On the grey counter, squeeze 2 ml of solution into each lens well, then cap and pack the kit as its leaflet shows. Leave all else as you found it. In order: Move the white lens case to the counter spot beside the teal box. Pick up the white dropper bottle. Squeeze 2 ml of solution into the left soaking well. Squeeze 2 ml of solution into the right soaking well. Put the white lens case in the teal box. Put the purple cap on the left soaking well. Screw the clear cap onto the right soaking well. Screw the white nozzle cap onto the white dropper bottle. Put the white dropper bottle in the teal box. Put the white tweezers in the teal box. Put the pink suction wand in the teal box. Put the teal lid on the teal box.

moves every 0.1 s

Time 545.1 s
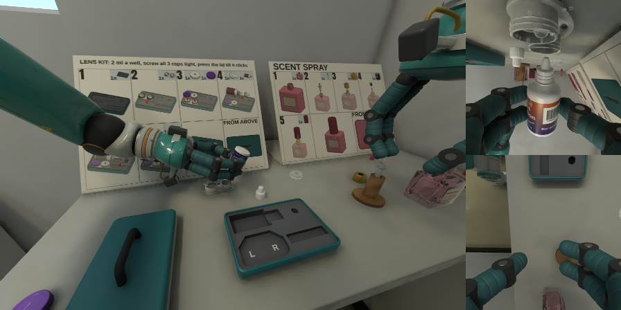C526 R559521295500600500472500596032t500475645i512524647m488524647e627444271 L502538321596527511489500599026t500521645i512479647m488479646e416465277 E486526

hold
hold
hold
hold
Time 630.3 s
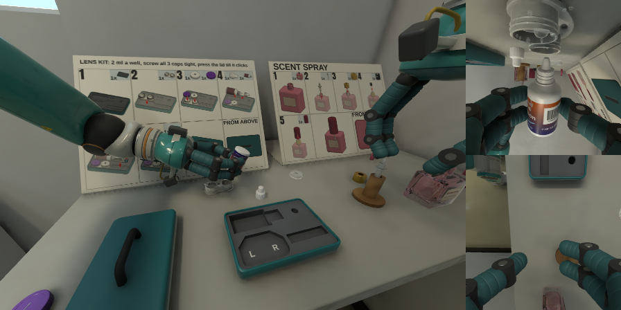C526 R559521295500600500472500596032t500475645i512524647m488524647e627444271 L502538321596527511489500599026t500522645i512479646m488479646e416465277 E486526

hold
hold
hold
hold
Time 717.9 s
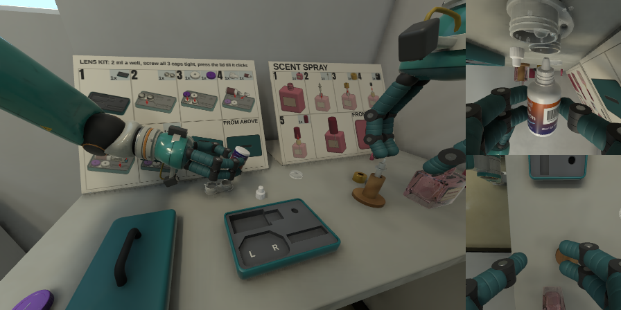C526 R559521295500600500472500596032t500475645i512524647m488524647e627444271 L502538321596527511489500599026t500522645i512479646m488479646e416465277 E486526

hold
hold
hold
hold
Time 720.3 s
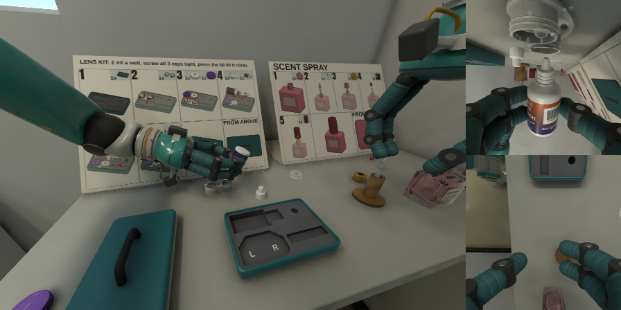C526 R559521295500600500472500596032t500475645i512524647m488524647e627444271 L502538321596527511489500599026t500522645i512479646m488479646e416465277 E486526

hold
hold
hold
hold
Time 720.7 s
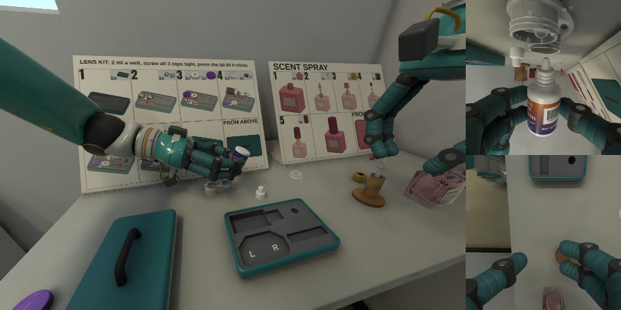C526 R559521295500600500472500596032t500475645i512524647m488524647e627444271 L502538321596527511489500599026t500522645i512479646m488479646e416465277 E486526

hold
hold
hold
hold
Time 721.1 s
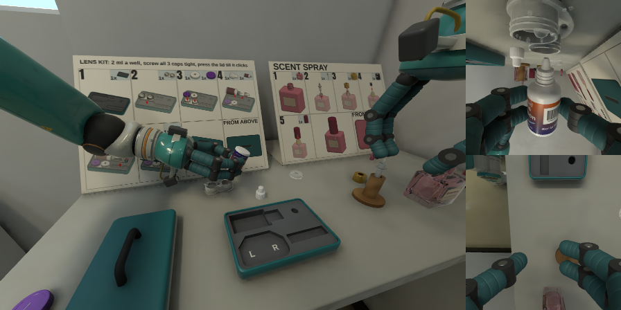C526 R559521295500600500472500596032t500475645i512524647m488524647e627444271 L502538321596527511489500599026t500522645i512479646m488479646e416465277 E486526

hold
hold
hold
hold
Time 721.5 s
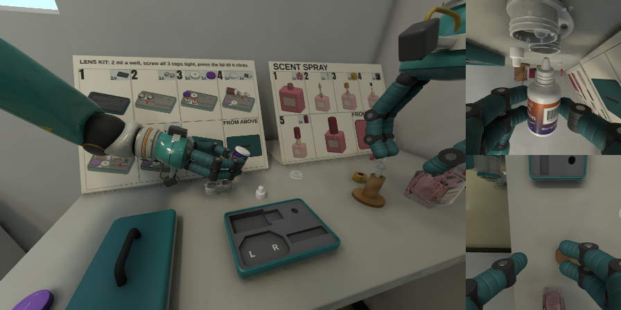C526 R559521295500600500472500596032t500475645i512524647m488524647e627444271 L502538321596527511489500599026t500522645i512479646m488479646e416465277 E486526

hold
hold
hold
hold
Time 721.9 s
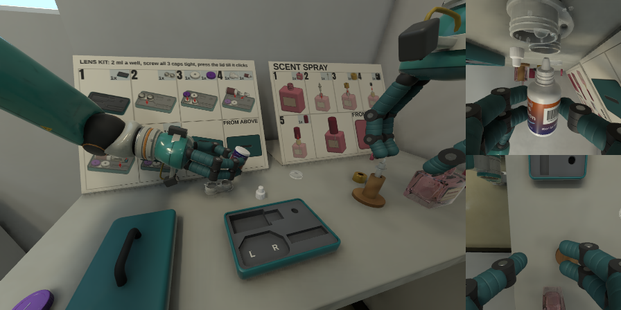C526 R559521295500600500472500596032t500475645i512524647m488524647e627444271 L502538321596527511489500599026t500522645i512479646m488479646e416465277 E486526

hold
hold
hold
hold
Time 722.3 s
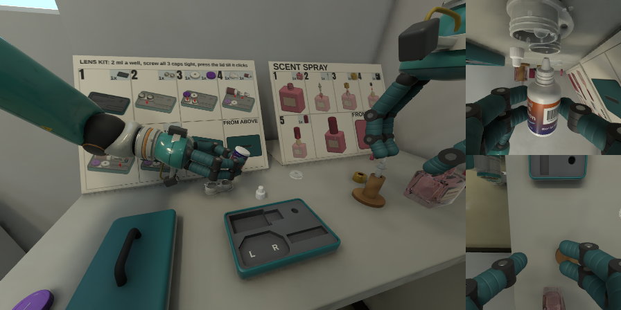C526 R559521295500600500472500596032t500475645i512524647m488524647e627444271 L502538321596527511489500599026t500522645i512479646m488479646e416465277 E486526

hold
hold
hold
hold
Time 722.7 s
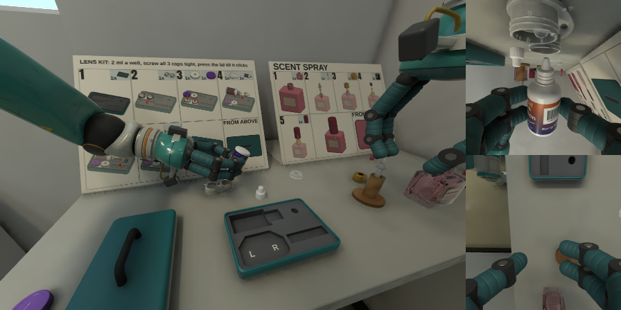C526 R559521295500600500472500596032t500475645i512524647m488524647e627444271 L502538321596527511489500599026t500522645i512479646m488479646e416465277 E486526

hold
hold
hold
hold
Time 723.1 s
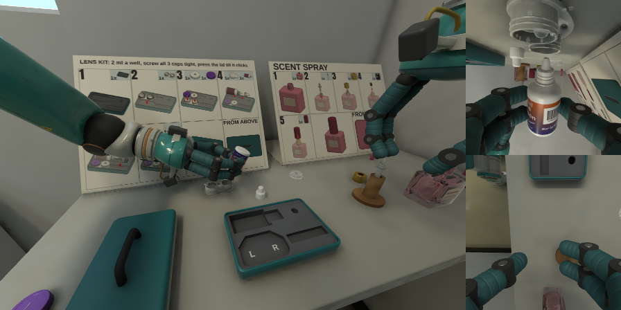C526 R559521295500600500472500596032t500475645i512524647m488524647e627444271 L502538321596527511489500599026t500522645i512479646m488479646e416465277 E486526

hold
hold
hold
hold
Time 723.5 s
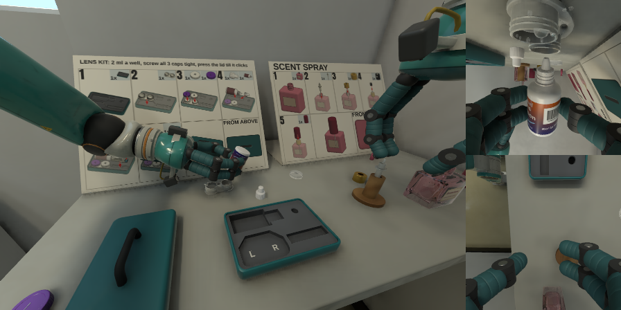C526 R559521295500600500472500596032t500475645i512524647m488524647e627444271 L502538321596527511489500599026t500522645i512479646m488479646e416465277 E486526

hold
hold
hold
hold
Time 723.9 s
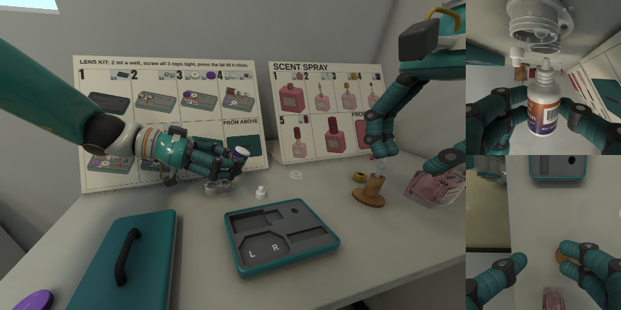C526 R559521295500600500472500596032t500475645i512524647m488524647e627444271 L502538321596527511489500599026t500522645i512479646m488479646e416465277 E486526

hold
hold
hold
hold
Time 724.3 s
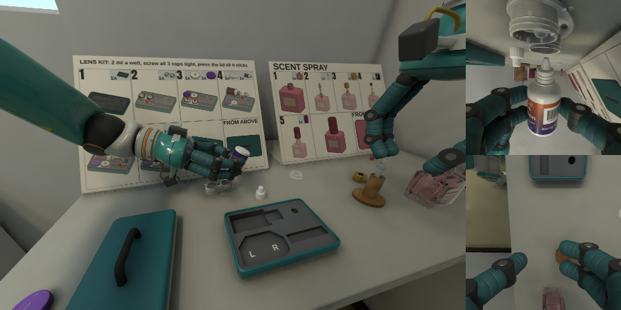C526 R559521295500600500472500596032t500475645i512524647m488524647e627444271 L502538321596527511489500599026t500522645i512479646m488479646e416465277 E486526

hold
hold
hold
hold
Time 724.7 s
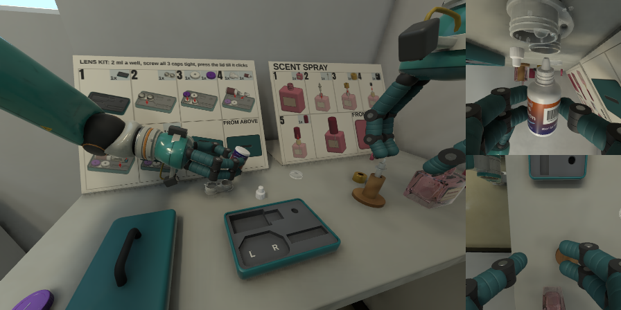C526 R559521295500600500472500596032t500475645i512524647m488524647e627444271 L502538321596527511489500599026t500522645i512479646m488479646e416465277 E486526

hold
hold
hold
hold
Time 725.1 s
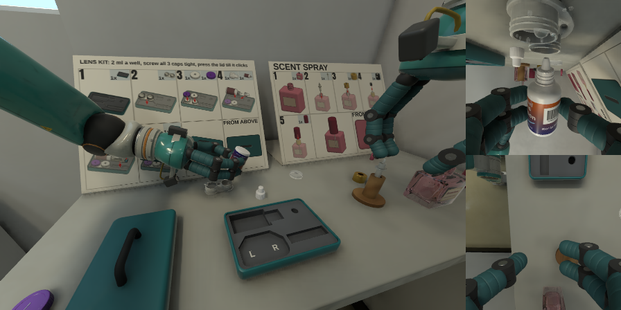C526 R559521295500600500472500596032t500475645i512524647m488524647e627444271 L502538321596527511489500599026t500522645i512479646m488479646e416465277 E486526

hold
hold
hold
hold
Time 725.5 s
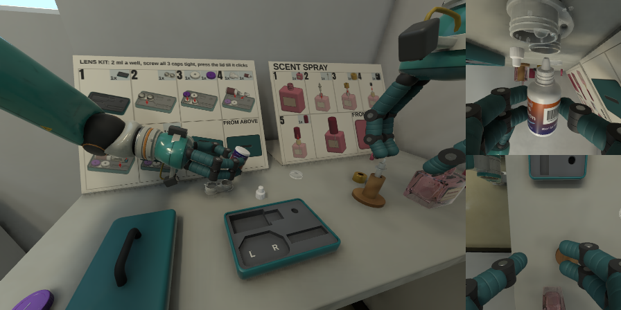C526 R559521295500600500472500596032t500475645i512524647m488524647e627444271 L502538321596527511489500599026t500522645i512479646m488479646e416465277 E486526

hold
hold
hold
hold
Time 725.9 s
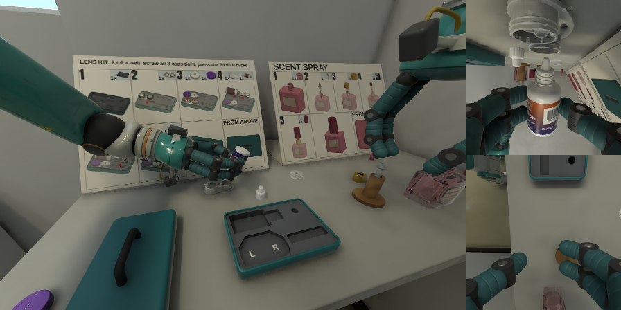C526 R559521295500600500472500596032t500475645i512524647m488524647e627444271 L502538321596527511489500599026t500522645i512479646m488479646e416465277 E486526

hold
hold
hold
hold
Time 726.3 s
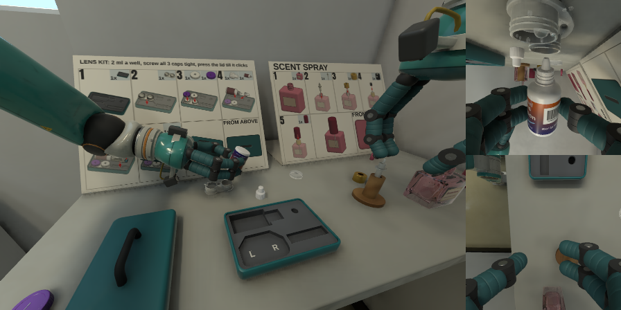C526 R559521295500600500472500596032t500475645i512524647m488524647e627444271 L502538321596527511489500599026t500522645i512479646m488479646e416465277 E486526

hold
hold
hold
hold
